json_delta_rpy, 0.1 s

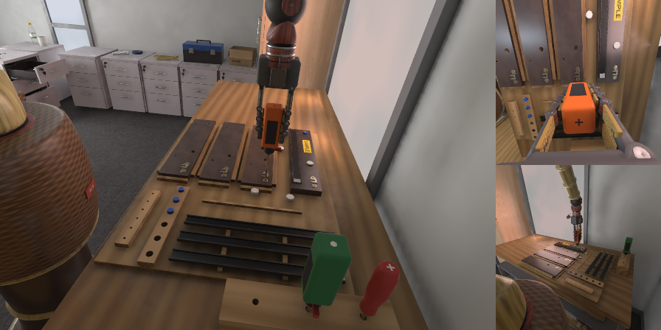R 675 -31 188, 1 -1 -100, 96 -28 1, 41. Base. Camera 494 -615 487, 18 81 -55, 98 -17 6

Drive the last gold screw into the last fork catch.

{"arm": {"grip": 0.15}}
